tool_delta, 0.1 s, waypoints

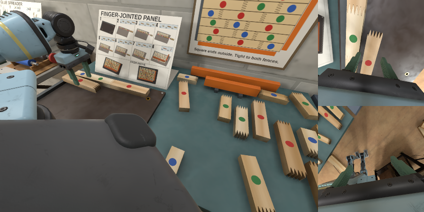R 308 86 -247, 0 100 0, 54 0 -84, 110. L -333 330 518, -1 100 1, -40 0 -92, 58. Base. Head 57 44. Camera 1244, 0 69 72, 100 0 0

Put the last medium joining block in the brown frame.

R500500500 L585495469500500524493 B500500501 E499500
